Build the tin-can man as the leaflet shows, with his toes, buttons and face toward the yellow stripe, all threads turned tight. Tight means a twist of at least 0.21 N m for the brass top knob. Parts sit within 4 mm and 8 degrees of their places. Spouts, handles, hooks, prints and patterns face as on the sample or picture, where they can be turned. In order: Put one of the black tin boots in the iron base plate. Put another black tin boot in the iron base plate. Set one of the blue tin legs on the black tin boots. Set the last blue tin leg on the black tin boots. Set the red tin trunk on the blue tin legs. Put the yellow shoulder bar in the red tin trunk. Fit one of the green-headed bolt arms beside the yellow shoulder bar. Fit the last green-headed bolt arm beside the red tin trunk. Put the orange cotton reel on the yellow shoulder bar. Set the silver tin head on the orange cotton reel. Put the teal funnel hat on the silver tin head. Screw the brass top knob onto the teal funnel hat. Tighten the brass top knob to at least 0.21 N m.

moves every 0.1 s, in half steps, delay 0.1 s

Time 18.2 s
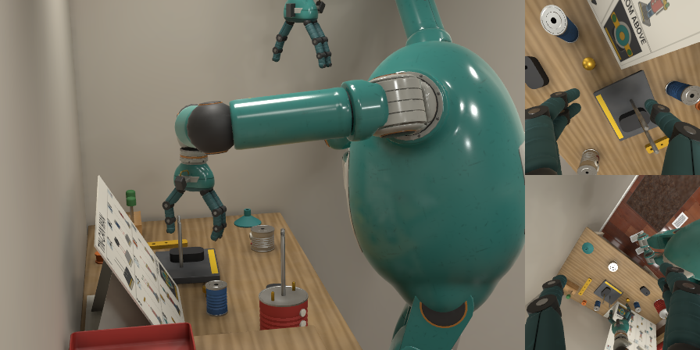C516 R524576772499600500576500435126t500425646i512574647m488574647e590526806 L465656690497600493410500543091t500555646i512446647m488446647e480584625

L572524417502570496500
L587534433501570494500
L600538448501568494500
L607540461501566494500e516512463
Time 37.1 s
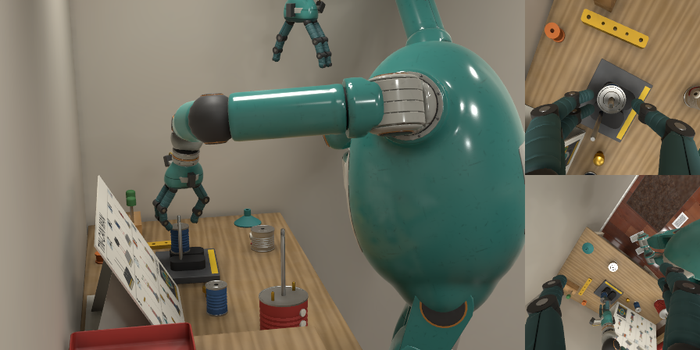C516 R524576772499600500576500435126t500425646i512574647m488574647e590526806 L455657717488598517585501553052t500536646i512466646m488466646e479582636

L523470431494502495500t500501500
L531470411494504495500
L537476395493504493500e513466409
L540486385492504491500
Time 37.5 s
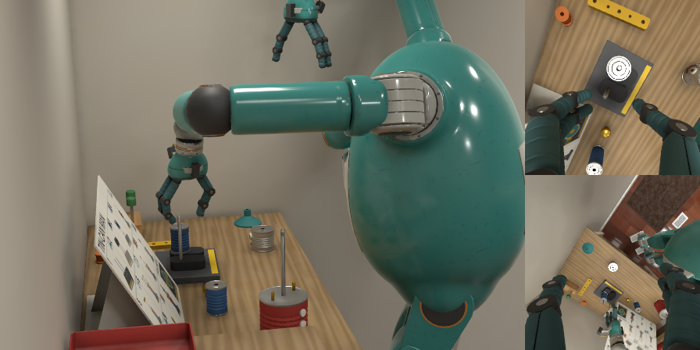C516 R524576772499600500576500435126t500425646i512574647m488574647e590526806 L460649700491599513586501550056t500537646i512464646m488464646e480574618

L539504384490506492500
L541526387490506492500
L539546391490504492500
L535556399489504495500
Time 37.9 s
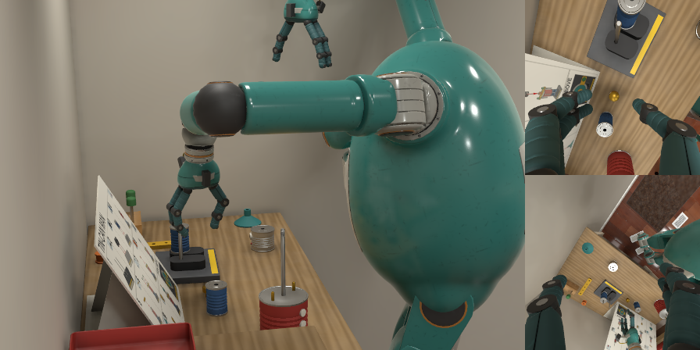C516 R524576772499600500576500435126t500425646i512574647m488574647e590526805 L470651675496600507588500547056t500537646i512464646m488464646e487573598

L531552414491504497500
L525544427493504497500
L517532450495502496500
L510520469
